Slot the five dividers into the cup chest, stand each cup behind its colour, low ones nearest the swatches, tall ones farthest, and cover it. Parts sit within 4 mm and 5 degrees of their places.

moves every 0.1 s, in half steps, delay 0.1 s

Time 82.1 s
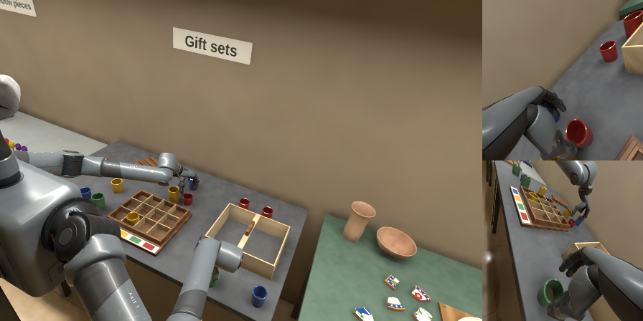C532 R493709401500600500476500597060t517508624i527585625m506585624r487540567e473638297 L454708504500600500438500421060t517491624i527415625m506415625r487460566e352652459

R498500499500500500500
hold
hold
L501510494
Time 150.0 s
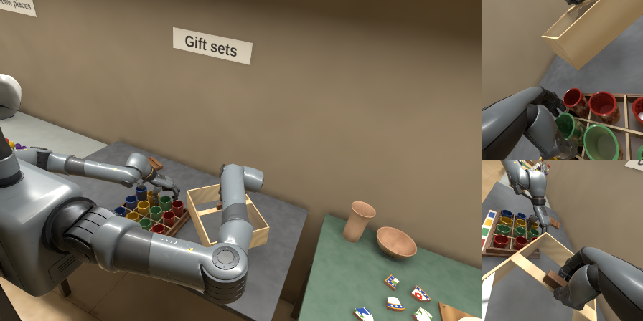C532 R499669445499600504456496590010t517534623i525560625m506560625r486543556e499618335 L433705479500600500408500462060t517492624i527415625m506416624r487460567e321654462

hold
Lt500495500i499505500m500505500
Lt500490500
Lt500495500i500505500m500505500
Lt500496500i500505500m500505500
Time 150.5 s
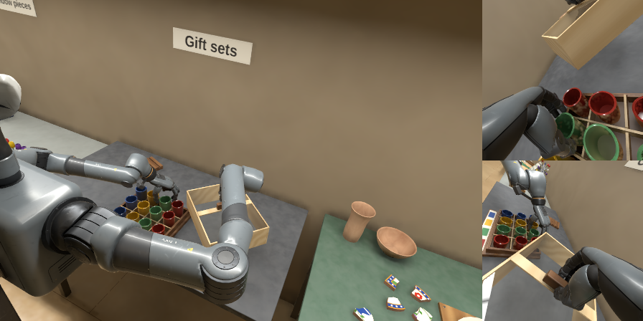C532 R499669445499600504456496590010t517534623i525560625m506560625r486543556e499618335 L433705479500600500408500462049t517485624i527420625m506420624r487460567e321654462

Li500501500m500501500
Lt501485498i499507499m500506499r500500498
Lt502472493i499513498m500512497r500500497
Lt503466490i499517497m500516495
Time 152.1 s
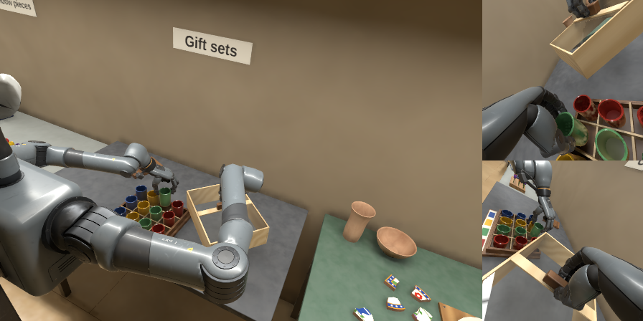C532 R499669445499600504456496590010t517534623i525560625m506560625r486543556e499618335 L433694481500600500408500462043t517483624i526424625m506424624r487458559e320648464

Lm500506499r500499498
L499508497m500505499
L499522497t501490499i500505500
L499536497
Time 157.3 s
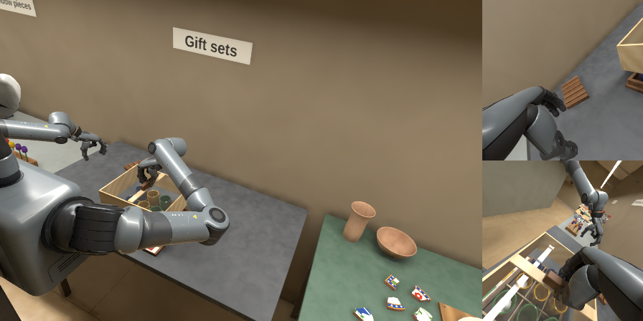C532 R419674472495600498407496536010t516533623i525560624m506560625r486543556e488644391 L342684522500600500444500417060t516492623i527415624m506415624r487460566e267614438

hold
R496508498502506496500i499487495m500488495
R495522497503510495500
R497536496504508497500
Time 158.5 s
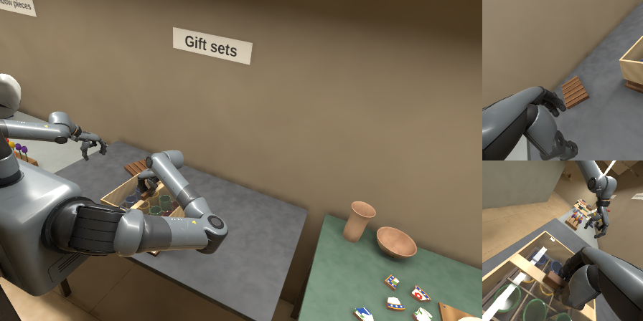C532 R418687471497600501409497541010t516533623i525560624m506560625r486543556e487649388 L342683521500600500444500417060t516492623i527415624m506415624r487460566e267614438

hold
R500500500501498498500
R501506498
R501508498
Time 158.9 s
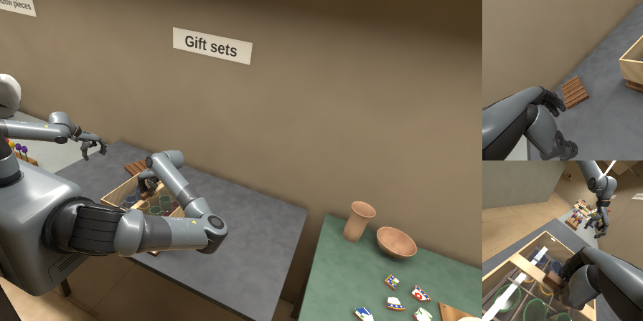C532 R418688471498600501408498540010t516533623i525560624m506560625r486543556e487649388 L341683521500600500444500417060t516492623i527415624m506415624r487460566e267614438

R500506500
R500504500
R500504500
hold
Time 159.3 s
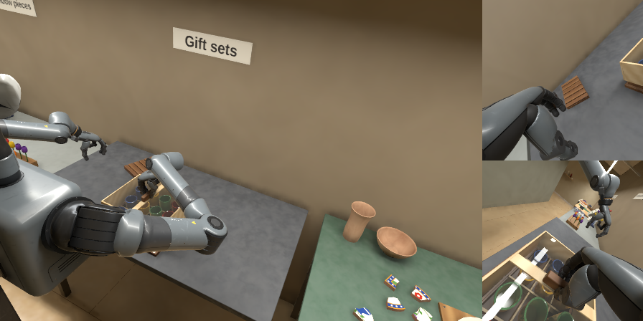C532 R418689472498600501408498540010t516533623i525560624m506560625r486543556e487650387 L342683521500600500444500417060t516492623i527415624m506415624r487460566e267614438

hold
hold
hold
hold
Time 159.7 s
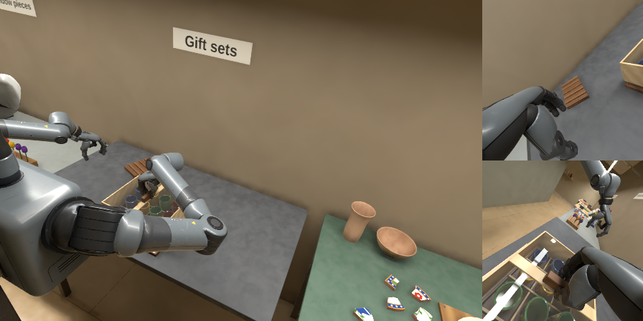C532 R418690472498600501408498540010t516533623i525560624m506560625r486543556e487650387 L342683521500600500444500417060t516492623i527415624m506415624r487460566e267614438

R499496497
hold
R501496498t504526490
hold
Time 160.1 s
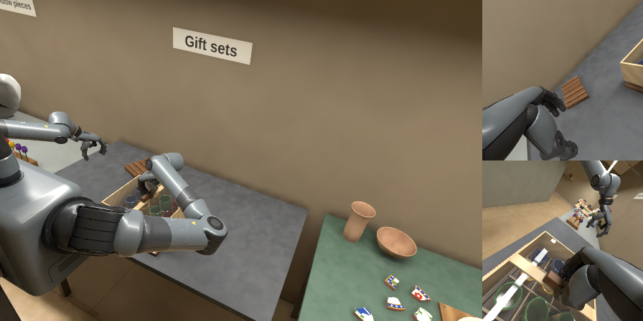C532 R418690471498600501408498540010t516533623i525560624m506560625r486543556e487650387 L342683521500600500444500417060t516492623i527415624m506415624r487460566e267614438

hold
R500506500
R500516500497498501500
R498522499
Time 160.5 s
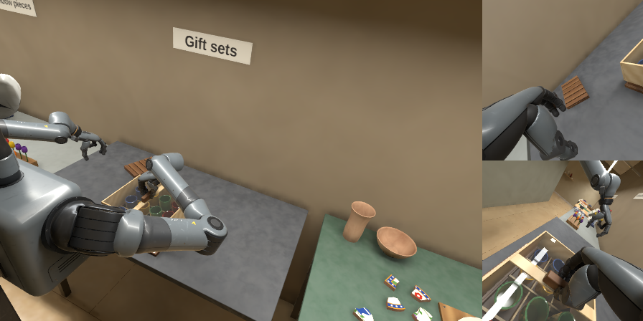C532 R418692471498600500408498540010t517533623i525560624m506560625r486543556e487650387 L342683521500600500444500417060t516492623i527415624m506415624r487460566e267614438

R500520500
R500510500
hold
hold
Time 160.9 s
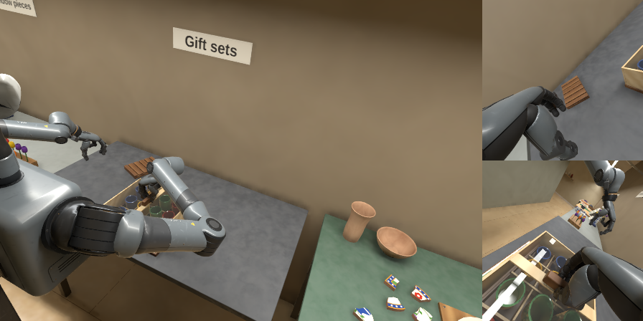C532 R418695472497600500408498539010t517533623i525560624m506560625r486543556e486652387 L342683522500600500444500417060t516492623i527415624m506415624r487460566e267614438

R499500497t503520493i499490496m500491496
R498502499t501507498i500497499m500497499
Rt500499500i500501500m500501500
Rt500499500i500501500m500501500
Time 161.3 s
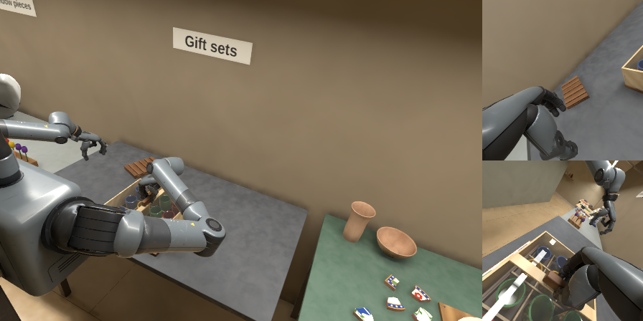C532 R418695472497600500408498539012t517532624i525560624m506560625r486543556e486652387 L342683521500600500444500417060t516492623i527415624m506415624r487460566e267614438

Rt500499500i500502500m500502500
R501498498t500498500i500502500m500502500
R501482498t500495500i501505500m500506500r500499502
R504464497500502500500t500490499i501511500m500511499r500499505
R517444493500506500500t500486500i501515501m500515500r500498506
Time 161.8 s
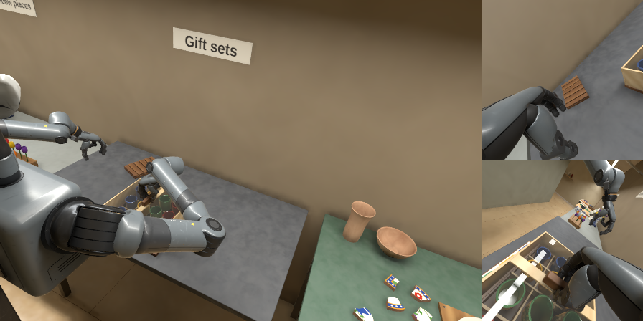C532 R418692471497600500408498539021t517527624i525565624m506565625r487542557e487650387 L341683521500600500444500417060t516492623i527415624m506415624r487460566e267614438

R534434486500510500500t500484500i502518500m500517500r500498506
R568444473500520500500t500483500i502518500m500517500r500499505
R595462461498528499500t500487500i501512500m500512500r500500504
R596474458497530501500
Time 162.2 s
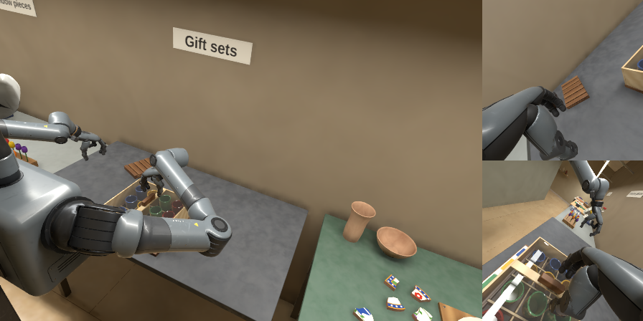C532 R432679466498600500415498552065t517506624i527589625m506588625r487540566e494644377 L341684521500600500444500417060t516492623i527415624m506415624r487460566e267614438

R582480464499526502500i500501500e531466424
R558486476500518500500
R536490487498512499500
R516496495
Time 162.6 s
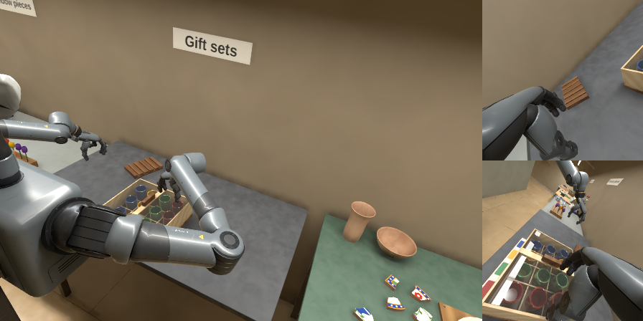C532 R445676460497600501423497564070t516503624i527590625m506590625r487540567e499639364 L342683521500600500444500417060t516492623i527415624m506415624r487460566e267614438

hold
hold
hold
hold
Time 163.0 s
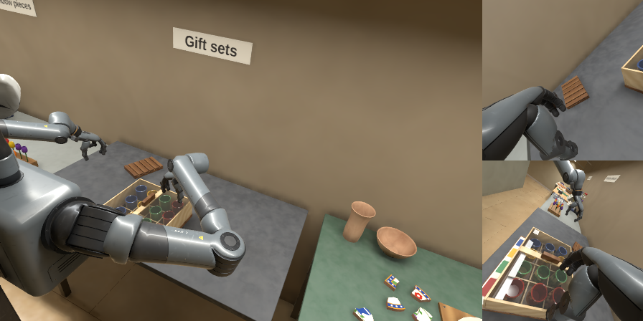C532 R446676460497600500424498565070t516503624i527590625m506590625r487540567e499638364 L342683521500600500444500417060t516492623i527415624m506415624r487460566e267614438

hold
hold
hold
hold
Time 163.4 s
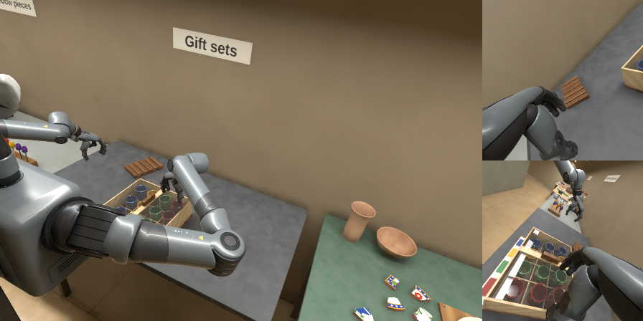C532 R446676460497600500424498565070t516503624i527590625m506590625r487540567e499638364 L341683521500600500444500417060t516492623i527415624m506415624r487460566e267614438

hold
hold
hold
hold
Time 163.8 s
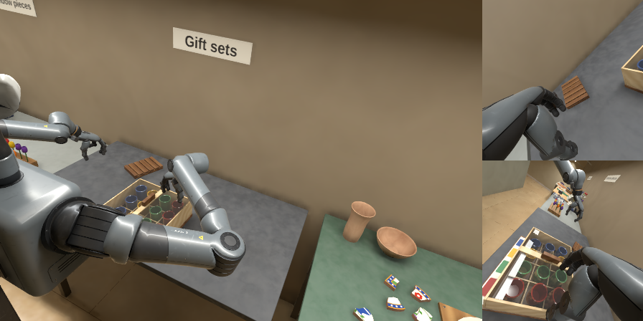C532 R446676460497600500424498565070t516503624i527590625m506590625r487540567e499638364 L341683521500600500444500417060t516492623i527415624m506415624r487460566e267614438

done
